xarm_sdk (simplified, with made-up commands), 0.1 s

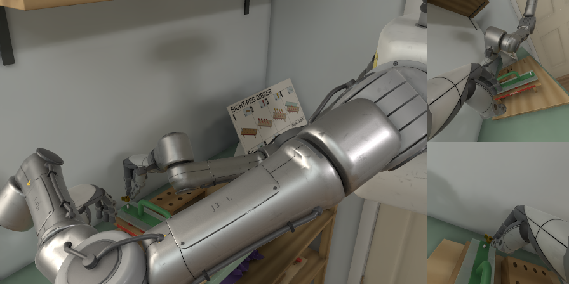R 703 20 125, 24 7 -97, 92 -33 21, 0, tips 17 42 134, 18 56 136, 7 48 68, -11 47 60. L 613 225 180, -5 -35 -94, -10 94 -34, 32, tips 15 -26 134, 25 -74 135, 7 -74 136, -11 -75 131. Camera 44 778 759, 42 -79 -44, -88 -48 2
right.set_servo_cartesian([702.5, 20.3, 125.4, 167.9, -8.1, 72.2])
right.set_gripper_position(0)
right.move_thumb(17.1, 41.8, 134.3)
right.move_index(17.8, 56.2, 135.8)
right.move_middle(7.0, 48.4, 67.7)
right.move_ring(-11.1, 46.6, 60.2)
left.set_servo_cartesian([612.8, 224.5, 179.7, -160.1, -4.5, -175.7])
left.set_gripper_position(262)
left.move_thumb(14.5, -26.2, 134.3)
left.move_index(25.1, -74.3, 135.2)
left.move_middle(6.5, -74.3, 135.5)
left.move_ring(-11.4, -75.0, 131.2)

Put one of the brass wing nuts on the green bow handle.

right.set_servo_cartesian([697.9, 24.2, 124.1, 172.0, -9.0, 69.1])
right.move_thumb(17.1, 53.8, 130.3)
right.move_index(19.5, 45.9, 132.1)
right.move_middle(7.0, 48.1, 67.7)
right.move_ring(-11.1, 46.1, 60.2)
left.set_servo_cartesian([612.9, 224.6, 179.7, -160.1, -4.5, -175.7])
left.set_gripper_position(261)
left.move_thumb(14.9, -25.7, 134.3)
left.move_middle(6.4, -73.7, 135.6)
left.move_ring(-11.4, -74.8, 131.2)
